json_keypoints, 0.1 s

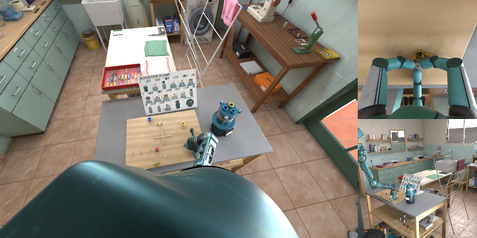R 407 140 10, 0 0 -100, 24 -97 0, 15, tips 0 -15 136, 14 8 136, -15 8 136. Base. Head 34 57. Camera 87 39 900, 45 31 -84, 56 -83 0
{"arm": {"points": [407.2, 140.5, 129.9, 402.8, 157.6, 9.9, 411.2, 123.3, 9.9], "thumb": [0.0, -15.1, 136.4], "index": [13.7, 7.9, 136.4], "middle": [-14.7, 8.5, 136.4]}, "base": [0.0, 0.0, 0.000], "head": [0.600, 0.999]}

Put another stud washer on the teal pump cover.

{"arm": {"points": [407.2, 140.5, 129.5, 403.2, 155.9, 9.5, 410.8, 124.9, 9.5], "thumb": [0.0, -15.8, 135.5], "index": [12.4, 7.7, 135.6], "middle": [-13.3, 8.3, 135.5]}}
